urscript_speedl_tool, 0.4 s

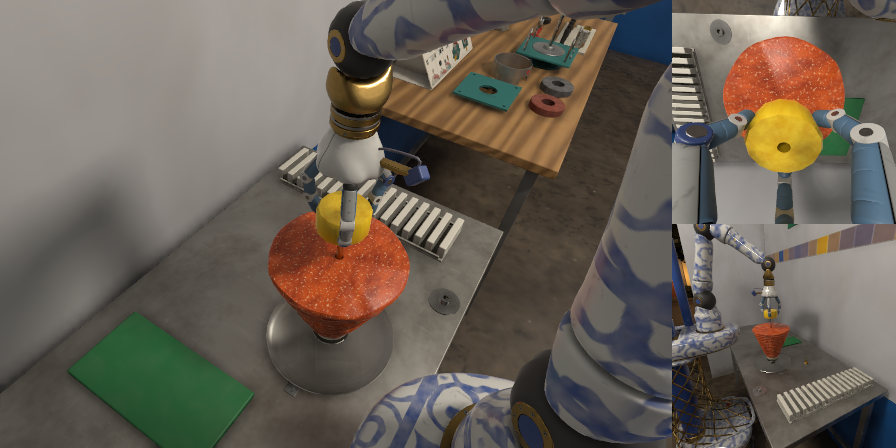R 42 434 448, 0 100 0, -87 0 -50, 71, tips 0 -44 146, 37 22 146, -37 23 146. Base. Camera 767, 5 71 70, 100 -7 0

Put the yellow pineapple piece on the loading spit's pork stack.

speedl(in_tool([0.002, 0.001, 0.022, 0.00, 0.00, 0.00]), a=5)
rq_move(154)
set_thumb([0.000, 0.000, 0.000])
set_index([0.000, 0.000, 0.000])
set_middle([-0.001, -0.004, -0.001])
set_base([0.000, 0.000, 0.000])
